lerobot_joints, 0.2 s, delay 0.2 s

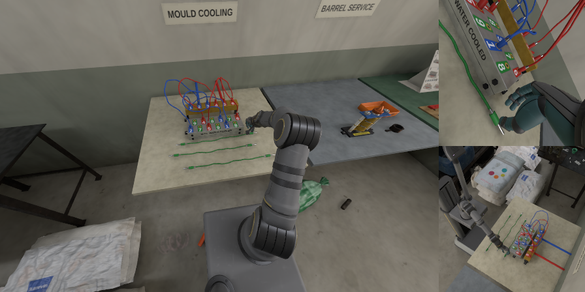R joints 26 39 13 93 14 8 -49, 606 -132 54, 10 -22 -97, 98 21 6, 22, tips 13 22 104, 20 56 105, 6 57 105. Torso joints 559. Base. Head -9 52. Camera 13 146 675, 62 -9 -78, -15 -99 0
{"j1.pos": 26.0, "j2.pos": 39.2, "j3.pos": 12.6, "j4.pos": 92.9, "j5.pos": 14.5, "j6.pos": 7.7, "j7.pos": -49.2, "grip.pos": 27, "thumb_x.pos": 13.0, "thumb_y.pos": 22.2, "thumb_z.pos": 104.2, "index_x.pos": 20.4, "index_y.pos": 56.2, "index_z.pos": 105.4, "middle_x.pos": 5.8, "middle_y.pos": 56.6, "middle_z.pos": 104.9, "t1.pos": 559.1, "forward.pos": 0.0, "left.pos": 0.0, "turn_left.pos": 0.0, "pan.pos": -8.5, "tilt.pos": 51.5}

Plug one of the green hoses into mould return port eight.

{"j1.pos": 24.1, "j2.pos": 40.2, "j3.pos": 9.7, "j4.pos": 90.8, "j5.pos": 16.6, "j6.pos": 10.4, "j7.pos": -45.0, "grip.pos": 27, "thumb_x.pos": 13.0, "thumb_y.pos": 22.3, "thumb_z.pos": 104.3, "index_x.pos": 20.4, "index_y.pos": 56.1, "index_z.pos": 105.4, "middle_x.pos": 5.9, "middle_y.pos": 56.8, "middle_z.pos": 104.6, "t1.pos": 559.1, "forward.pos": 0.1, "left.pos": 0.1, "turn_left.pos": 0.0, "pan.pos": -8.6, "tilt.pos": 51.5}
